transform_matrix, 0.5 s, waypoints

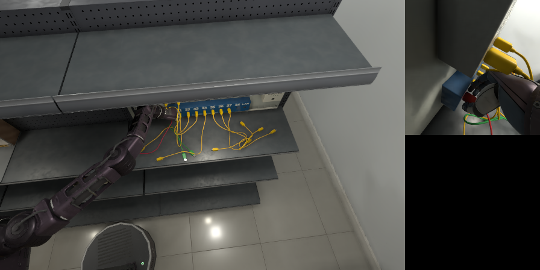R 511 -654 1144, 33 0 -94, -11 -99 -4, 24, tips 13 21 104, 17 58 105, 3 58 105, -10 57 102, -24 59 92. Base. Camera -127 -644 2001, 48 -13 -87, -28 -96 -1
matrix: 0.938 -0.107 0.330 0.511 -0.114 -0.993 0.003 -0.654 0.327 -0.040 -0.944 1.144; gripper: 0.024; thumb: 0.013 0.021 0.104; index: 0.017 0.058 0.105; middle: 0.003 0.058 0.105; ring: -0.010 0.057 0.102; little: -0.024 0.059 0.092
base: 0.000 0.000 0.000

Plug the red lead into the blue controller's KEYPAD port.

matrix: 0.894 -0.174 0.412 0.509 -0.149 -0.985 -0.091 -0.654 0.422 0.020 -0.907 1.139; thumb: 0.012 0.021 0.104; index: 0.018 0.057 0.105; middle: 0.004 0.058 0.105; ring: -0.010 0.058 0.102
base: 0.000 0.000 -0.001
